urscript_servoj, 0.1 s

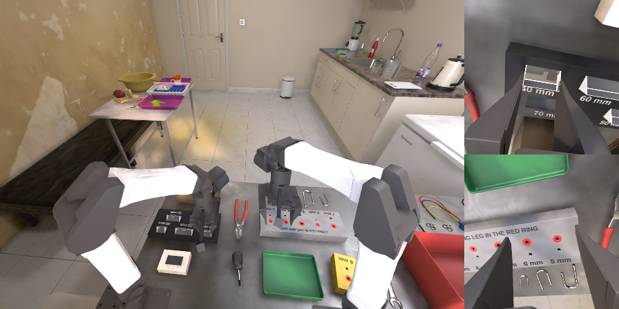R joints 37 15 88 82 91 37, 273 -109 120, -6 -7 -100, -1 100 -7, 75. L joints 37 2 120 52 95 37, 262 133 42, 14 0 -99, 0 100 0, 39. Camera -74 8 658, 78 7 -62, 9 -100 0
servoj([0.6509, 0.2688, 1.5361, 1.4298, 1.5925, 0.6479]) # right
rq_move(0) # right
servoj([0.6441, 0.0385, 2.0888, 0.9018, 1.6521, 0.6410]) # left
rq_move(122) # left

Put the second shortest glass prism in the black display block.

servoj([0.6442, 0.0458, 2.0865, 0.9040, 1.6522, 0.6418]) # left
rq_move(130) # left
